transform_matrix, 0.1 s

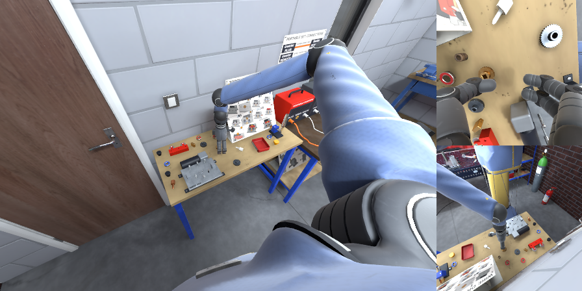R 754 -365 62, 0 0 -100, -94 35 0, 47, tips 0 -35 158, 15 34 160, -15 34 160. Base. Camera 130 -43 813, 62 -30 -72, -44 -90 0
matrix: -0.347 -0.938 -0.004 0.754 -0.938 0.347 0.001 -0.365 0.001 0.004 -1.000 0.062; gripper: 0.047; thumb: 0.000 -0.035 0.158; index: 0.015 0.034 0.160; middle: -0.015 0.034 0.160
base: 0.000 0.000 0.000

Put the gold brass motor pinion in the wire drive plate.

matrix: -0.281 -0.960 -0.005 0.759 -0.960 0.281 0.002 -0.367 0.000 0.005 -1.000 0.063; index: 0.015 0.035 0.160; middle: -0.015 0.035 0.160
